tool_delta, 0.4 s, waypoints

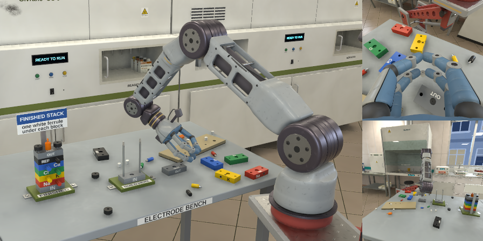R 62 629 1517, 76 55 -34, -40 -1 -92, 0, tips 18 -6 146, 18 7 146, -18 12 147, -18 -12 147. Base. Camera 699, 1 32 95, 100 -3 0

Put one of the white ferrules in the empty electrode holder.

R522547437431483539500t500502499i500496498m500494497r500506497 B500500500
